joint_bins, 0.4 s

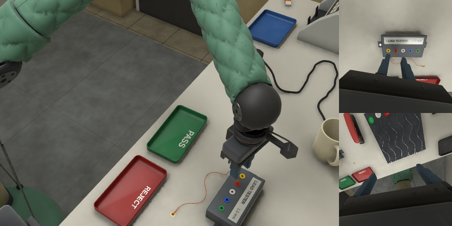R joints 116 30 -87 107 -64 98 -100, 641 3 300, 0 0 -100, 0 -100 0, 110. L joints -29 126 21 107 117 -69 24, 704 486 105, 0 0 -100, -7 -100 0, 30. Torso joints 461. Camera 906 37 820, -45 48 -75, 73 68 0

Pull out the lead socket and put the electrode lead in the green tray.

128 128 128 128 128 128 128 255 127 128 128 128 128 129 128 70 128
